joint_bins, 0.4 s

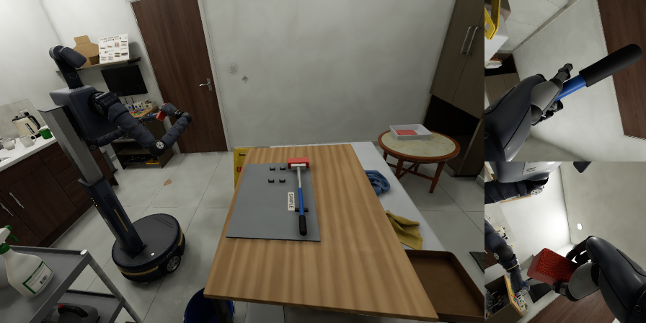R joints 10 35 -7 100 140 -77 -110, 434 -138 1155, 28 92 -27, -42 37 83, 24, tips 16 19 125, 15 71 125, 7 45 63, -10 43 56, -22 42 51. L joints -4 14 -15 110 129 22 84, 576 230 1091, 78 24 58, -62 31 72, 0, tips 65 -96 79, 22 -39 62, 5 -39 54, -12 -38 49, -28 -40 59. Torso joints 838. Base. Camera -477 -1486 1583, 67 54 -51, 55 -82 -14

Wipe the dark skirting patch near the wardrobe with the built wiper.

129 128 128 127 128 128 128 25 128 128 128 128 128 128 128 128 128 128 128 128 128 128 128 129 129 127 128 129 129 127 0 128 128 128 128 128 128 128 128 128 128 128 128 128 128 128 128 117 127 172
